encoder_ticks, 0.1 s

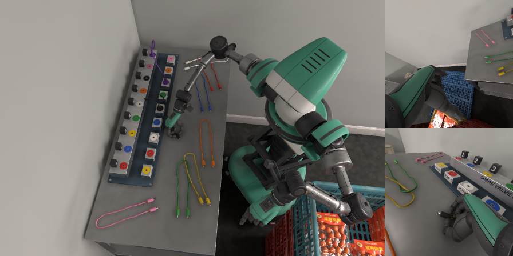R joints 80 83 -84 110 86 -32 36, 530 -281 -1, 1 47 -88, 100 -2 0, 4, tips 18 33 107, 18 61 108, 6 43 74, -10 40 66, -21 39 59. L joints 113 65 -61 101 81 -97 33, 519 310 316, 0 0 -100, -100 0 0, 72, tips 15 12 123, 16 -105 124, 6 -43 74, -10 -40 66, -22 -39 60. Torso joints 191. Base. Camera 846 467 1412, -25 -45 -86, -86 51 -2
2956,2987,1094,3296,3028,1686,2459,4,18,33,107,18,61,108,6,43,74,-10,40,66,-21,39,59,3330,2790,1352,3197,2968,940,2418,72,15,12,123,16,-105,124,6,-43,74,-10,-40,66,-22,-39,60,191,0,0,2048

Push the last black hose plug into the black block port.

2956,2987,1094,3296,3028,1686,2458,4,18,36,104,19,54,105,6,43,73,-10,40,65,-21,39,59,3330,2790,1352,3197,2968,940,2418,72,15,12,123,16,-106,124,6,-43,74,-10,-40,67,-21,-39,60,191,0,0,2048
